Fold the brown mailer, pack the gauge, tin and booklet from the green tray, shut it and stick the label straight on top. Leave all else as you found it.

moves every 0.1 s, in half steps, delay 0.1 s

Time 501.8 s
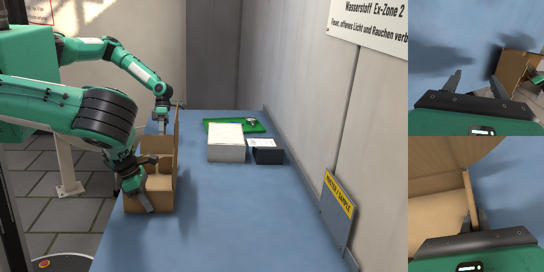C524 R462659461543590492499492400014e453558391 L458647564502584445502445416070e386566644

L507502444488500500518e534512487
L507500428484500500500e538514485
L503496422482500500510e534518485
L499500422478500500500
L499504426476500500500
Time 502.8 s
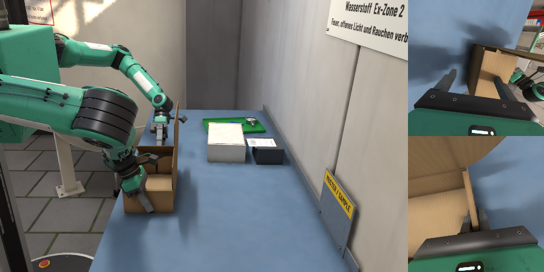C524 R462659461543590492499492400014e453558391 L459646533502569427502427431092e400574637

L501488454504500502493
L501492456504500500500
L499496460506500500500
L499496464508500500500
L500500470514500500492
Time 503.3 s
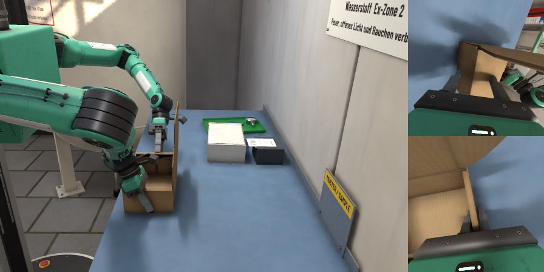C524 R462659461543590492499492400014e453558391 L460643521502572430502430428068e410572632

L498510480524500500500
L498516490532500500495
L498520496534500501500
L498520496532500501493e549482461
L498522500530500500500e545486461
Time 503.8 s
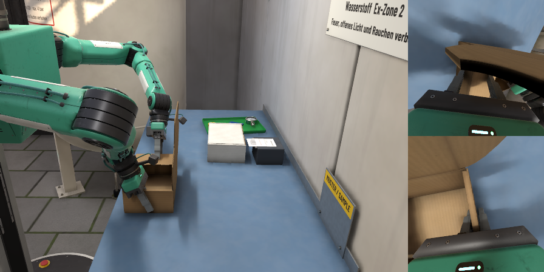C524 R462659461544590492499492400014e453558391 L460646517502586449502449414056e421568624

L498526498526502502492e541494461
L500530502526500502500e539496461
L498534500526500498496
L500534502528500488500
L502532500526498476497
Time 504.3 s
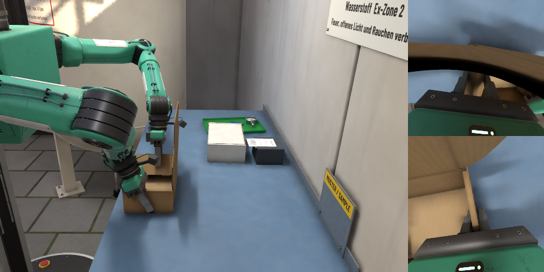C524 R462659461544590492498492400014e453558391 L460652518502597474502474403038e432564614

L504526498524498470500
L506522498522496468487
L508514502518496468500
L506510498511498468490
L506508504504498470490e502516494
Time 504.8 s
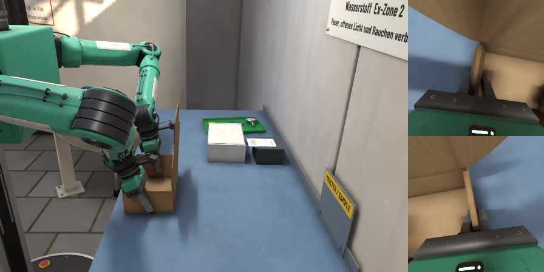C524 R462659461544590492498492400014e453558391 L461657520528596499502498400025e439567605

L504506506500500474490
L504506508498500484491
L502506506498498494494
L502506506500498500494
L502506504500498500495
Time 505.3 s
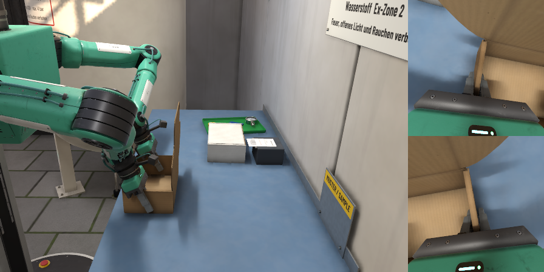C524 R462659461544590491498492400014e453558391 L462657521546589501502500400010e438569605

hold
hold
hold
hold
hold
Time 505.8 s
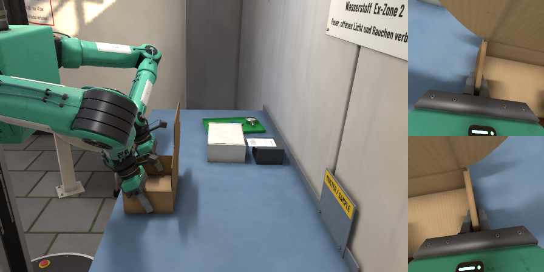C524 R462659461544590491498492400014e453558392 L462657522545589501502500400008e439569605

hold
hold
L502508502506496500506
L500514500512496500500
L500518502516494500500
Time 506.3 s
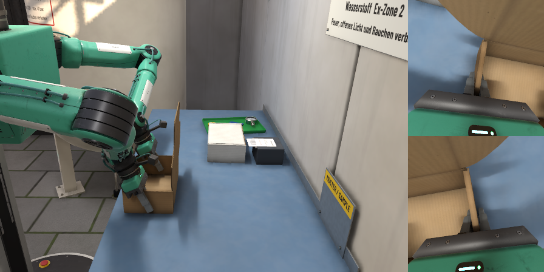C524 R462659461544590492498492400014e453558391 L462657522545589502502501400009e439569604

L500524502518492500506
L500530502516492500506
L500536502510492500506
L500538502510494500506
L500534500510494500500
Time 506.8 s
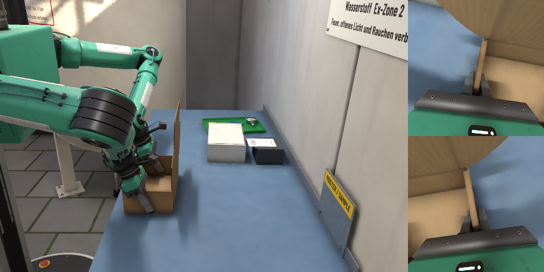C524 R462659461544590492498492400014e453558391 L462658522546589507504506400013e440570602

L500532500
L500532500508494500510
L500532500510494498509
hold
L502528498506496496500
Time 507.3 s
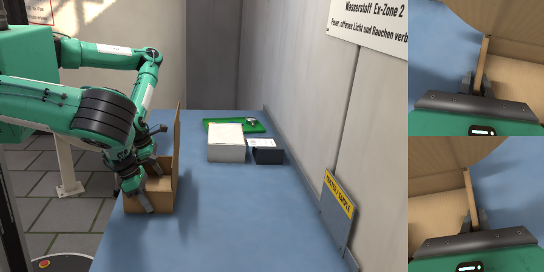C524 R462659461544590492498492400014e453558391 L462660522543590509504508400023e441571600

L502532498
hold
L504532498
hold
R502514498494502496526 L504530498506494492518
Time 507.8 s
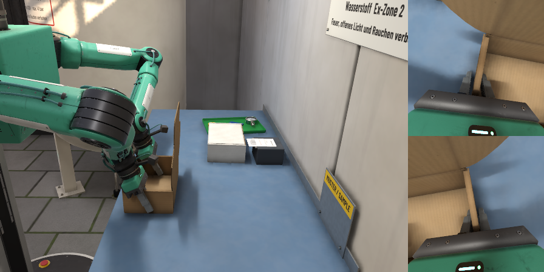C524 R462659461544590492498492400014e453558391 L462660522542590509504508400022e441571600

L504522498e510516476
L504514498
L506512496506496490500
hold
hold
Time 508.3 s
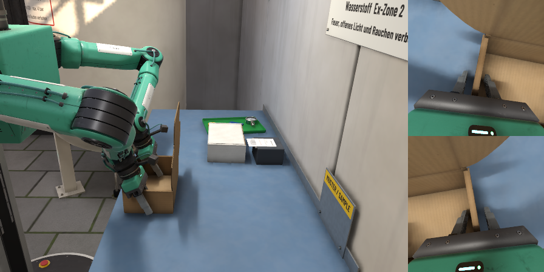C524 R462659461543590491498491400040e453558392 L462660522543590510504509400040e442570600

hold
hold
hold
R496500502504500496504 L496502498496500496504
R490486508510500496500 L488486498490502496500
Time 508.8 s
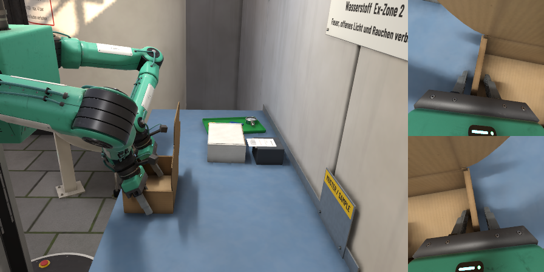C524 R462659461544590491498491400041e453558392 L462660522544589510504509400040e442571599

R480470504510498496500 L480470500488504496500
R474454502510496496500 L474454500490506496500e484480532
R470442500 L468440500494504498500e490470522
R466436495502500498500 L464430501e494462518
R462426491 L462416507500500504500e492448520
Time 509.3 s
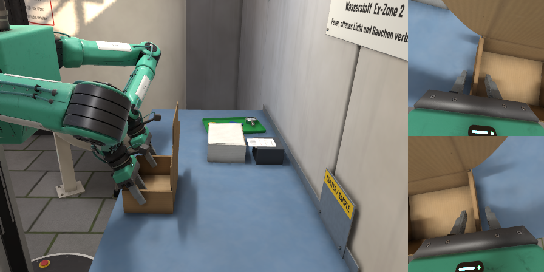C524 R456648462545589500500500400044e451553386 L456648521545589500500500400044e438566607

R462418481 L464406517500500508500e482438530
R475428454 L481414548502500520500
R489448424500500502500 L503430578501500532500
R503468406500500510500e414484371 L502450598499500536500
R512478400500500516500e394510362 L488466606499500536500
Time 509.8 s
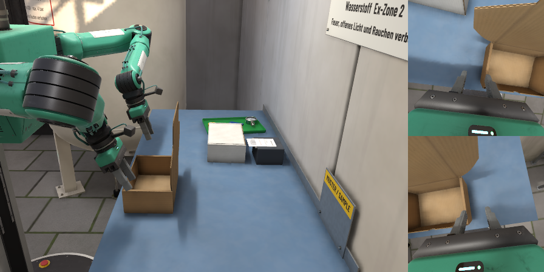C524 R450630450544590500501500400044e443539372 L451626534529596500500500400044e427549620

R512480396500500520500e384514376 L480476600501500534500
R510480396500500520500e384504396 L479482590502500530500
R506482398500500518500e385516414 L483490570502498522500
R500486396498500518500e389522428 L489494548502498514500
R494488396498500520500e397520444 L494496524502500508500
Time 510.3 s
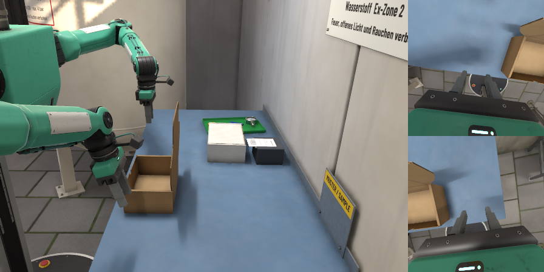C524 R452625421527596501501501400044e411542340 L447621558502600499501499400044e404545637

R490488396498500520500e401516452
R486488396498500520500
R486488398498500520500
R487490406498500518500
R489490418498500516500
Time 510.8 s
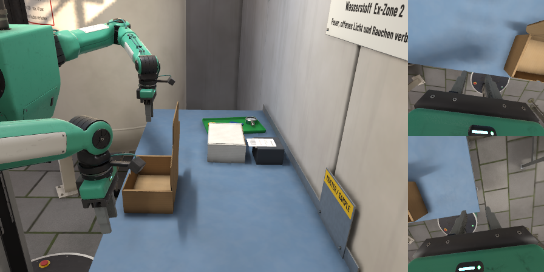C524 R449621393508600501501501400044e383548327 L446621559500600500501500400044e402545638

R491492436498500512500
R493494458498500508500
R496496480
hold
R498500502500500500500
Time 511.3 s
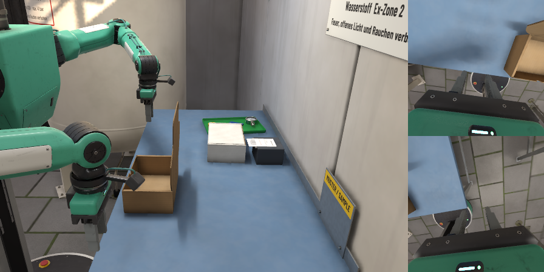C524 R447620380500600500501500400044e373551325 L446621559500600500501500400044e402545638

R498500502
hold
hold
L498500502
R498500500 L498500504
L498500504
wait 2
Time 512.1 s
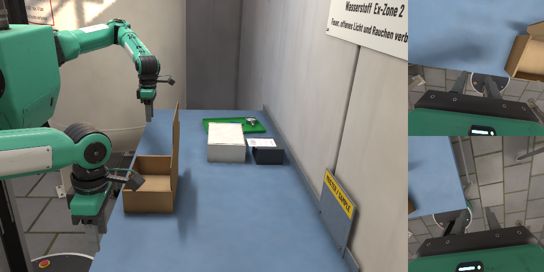C524 R447620380500600500501500400044e373551325 L446621560500600500501500400044e401545638

hold
B504505500
B512514499
R500498504 B520524499
B527532499
B533539499
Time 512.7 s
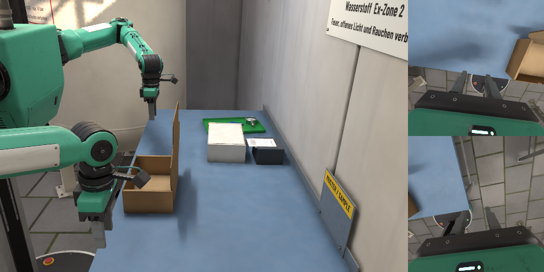C524 R451621384500600501500501400044e378551331 L451620564500600500500500400044e406545644

B537544499
L496498500 B539547499
B540547498
B539546498
B536543499
